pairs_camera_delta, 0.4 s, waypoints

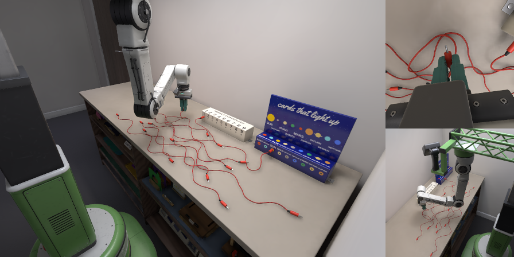R -54 -121 1213, 0 87 50, 97 12 -20, 10. Base. Camera 576, 0 -87 -50

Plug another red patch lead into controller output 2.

position x=+65 y=+39 z=-62 rotation rx=+0.0 ry=+22.8 rz=+12.6 grip=-10 | base forward=+0 left=+0 turn_left=+0.0
